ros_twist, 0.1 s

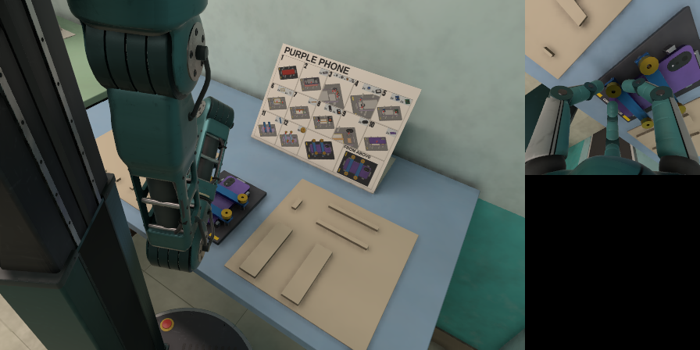R 40 252 62, 0 0 -100, 98 -21 0, 33, tips 0 -24 152, 22 13 153, -22 13 152. Base. Camera 212 -382 719, 0 73 -68, 100 5 6

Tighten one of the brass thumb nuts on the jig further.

twist: {linear: {x: 0.000, y: 0.000, z: -0.023}, angular: {x: 0.00, y: 0.00, z: 0.00}}
gripper: {position: 0.033}
thumb: {thumb_x: 0.000, thumb_y: 0.000, thumb_z: 0.000}
index: {index_x: 0.000, index_y: 0.000, index_z: 0.000}
middle: {middle_x: 0.000, middle_y: 0.000, middle_z: 0.000}
cmd_vel: {linear: {x: 0.000, y: 0.000}, angular: {z: 0.00}}
